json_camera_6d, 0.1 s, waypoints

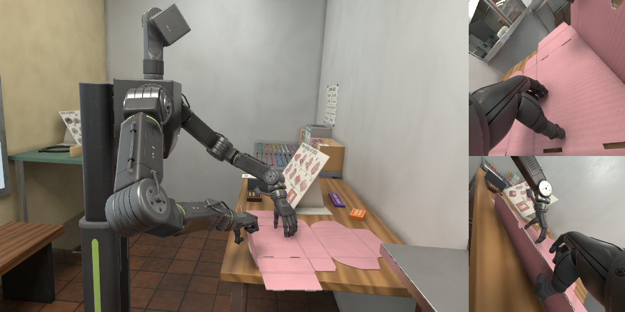R 45 254 1016, 30 83 47, 69 -53 49, 29, tips 13 11 90, 13 68 91, 5 37 62, -9 33 56, -18 33 50. L 177 279 1199, -3 98 17, -37 -17 91, 71, tips 12 3 105, 18 -81 105, 4 -81 105, -10 -81 102, -24 -81 89. Base. Camera 503, 4 -98 -19
{"right": {"position": [0.045, 0.254, 1.016], "rotation": [-0.653, -0.175, 0.737, 0.693, -0.530, 0.489], "gripper": 0.029, "thumb": [0.013, 0.011, 0.090], "index": [0.013, 0.068, 0.091], "middle": [0.005, 0.037, 0.062], "ring": [-0.009, 0.033, 0.056], "little": [-0.018, 0.033, 0.050]}, "left": {"position": [0.177, 0.279, 1.199], "rotation": [-0.927, 0.034, -0.372, -0.372, -0.170, 0.912], "gripper": 0.071, "thumb": [0.012, 0.003, 0.105], "index": [0.018, -0.081, 0.105], "middle": [0.004, -0.081, 0.105], "ring": [-0.010, -0.081, 0.102], "little": [-0.024, -0.081, 0.089]}, "base": [0.000, 0.000, 0.000]}

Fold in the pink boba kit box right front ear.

{"right": {"position": [0.035, 0.263, 0.979], "rotation": [-0.799, -0.130, 0.587, 0.513, -0.656, 0.553], "gripper": 0.029, "thumb": [0.013, 0.010, 0.090], "index": [0.013, 0.067, 0.091], "middle": [0.005, 0.037, 0.062], "ring": [-0.009, 0.033, 0.056], "little": [-0.018, 0.033, 0.050]}, "left": {"position": [0.175, 0.289, 1.200], "rotation": [-0.929, 0.033, -0.370, -0.370, -0.154, 0.916], "gripper": 0.056, "thumb": [0.013, -0.010, 0.105], "index": [0.018, -0.081, 0.105], "middle": [0.002, -0.081, 0.107], "ring": [-0.010, -0.082, 0.102], "little": [-0.024, -0.082, 0.089]}, "base": [0.000, -0.001, 0.000]}
